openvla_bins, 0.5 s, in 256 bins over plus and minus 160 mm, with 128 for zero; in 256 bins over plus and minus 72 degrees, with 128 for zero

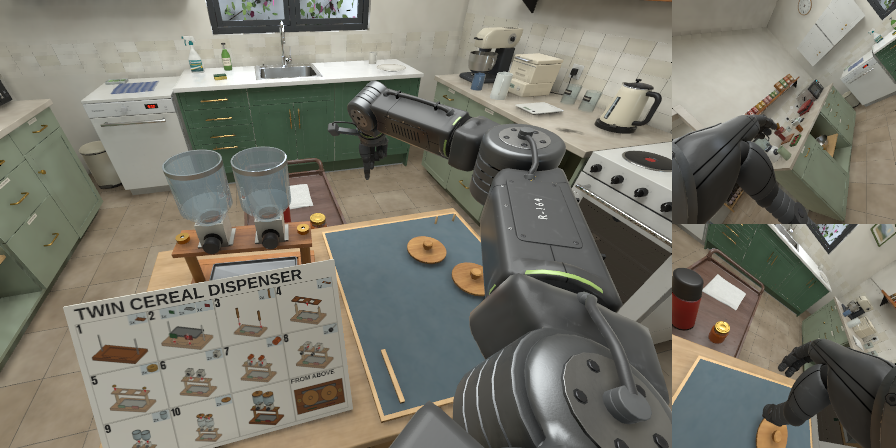R 81 -136 770, 6 83 55, 16 -56 82, 45, tips 13 11 104, 20 68 105, 5 69 105, -8 34 56, -18 33 50. L -598 116 174, -41 49 77, 69 72 -8, 81, tips 13 26 94, 17 -104 94, 3 -105 96, -10 -105 93, -25 -101 75. Base. Head -44 39. Camera 652, 0 -78 -63

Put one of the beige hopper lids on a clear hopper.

190 181 165 128 140 115 144 128 128 128 128 128 128 128 128 128 128 128 128 128 128 128 128 128 128 128 128 128 255 128 128 128 128 128 128 128 128 128 128 128 128 128 128 128 128 128 128 128 128
